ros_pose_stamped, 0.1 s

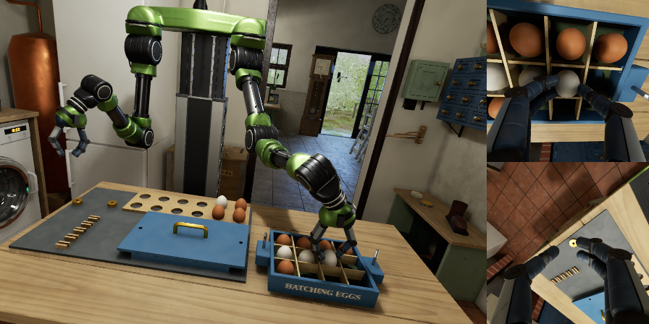R 468 -303 180, 11 -8 -99, -82 56 -14, 25, tips 0 -22 145, 12 20 146, -12 20 146. L 644 558 70, 0 7 -100, 0 100 7, 26, tips 0 22 145, 12 -21 147, -12 -22 147. Base. Camera 1275 336 501, -95 -6 -32, -10 99 12
right_pose: {position: {x: 0.4677, y: -0.3026, z: 0.1799}, orientation: {x: -0.467, y: 0.882, z: -0.063, w: 0.032}}
right_gripper: {position: 0.0252}
right_thumb: {thumb_x: 0.0000, thumb_y: -0.0218, thumb_z: 0.1452}
right_index: {index_x: 0.0115, index_y: 0.0205, index_z: 0.1464}
right_middle: {middle_x: -0.0115, middle_y: 0.0205, middle_z: 0.1464}
left_pose: {position: {x: 0.6435, y: 0.5583, z: 0.0701}, orientation: {x: 0.001, y: -0.999, z: -0.033, w: 0.000}}
left_gripper: {position: 0.0261}
left_thumb: {thumb_x: 0.0000, thumb_y: 0.0219, thumb_z: 0.1447}
left_index: {index_x: 0.0115, index_y: -0.0208, index_z: 0.1468}
left_middle: {middle_x: -0.0115, middle_y: -0.0217, middle_z: 0.1465}
base: {forward: 0.0000, left: 0.0000, turn_left: 0.000}

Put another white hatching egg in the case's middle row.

right_pose: {position: {x: 0.4675, y: -0.3028, z: 0.1800}, orientation: {x: -0.467, y: 0.882, z: -0.063, w: 0.032}}
right_gripper: {position: 0.0253}
right_thumb: {thumb_x: 0.0000, thumb_y: -0.0221, thumb_z: 0.1453}
right_index: {index_x: 0.0115, index_y: 0.0205, index_z: 0.1461}
right_middle: {middle_x: -0.0115, middle_y: 0.0205, middle_z: 0.1461}
left_pose: {position: {x: 0.6428, y: 0.5583, z: 0.0632}, orientation: {x: 0.001, y: -0.999, z: -0.033, w: 0.000}}
left_gripper: {position: 0.0111}
left_thumb: {thumb_x: 0.0000, thumb_y: 0.0140, thumb_z: 0.1424}
left_index: {index_x: 0.0115, index_y: -0.0140, index_z: 0.1449}
left_middle: {middle_x: -0.0115, middle_y: -0.0147, middle_z: 0.1445}
base: {forward: 0.0001, left: 0.0002, turn_left: 0.000}
